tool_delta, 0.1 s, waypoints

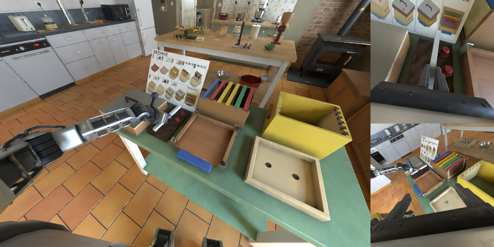R 392 134 124, -50 50 71, 84 6 55, 110. L -97 460 505, 41 66 63, 84 -1 -53, 14. Base. Head 9 46. Camera 514, 0 72 69, 100 0 0

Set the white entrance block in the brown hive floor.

R500500500 L520505466479496515486 B500500500 E499500
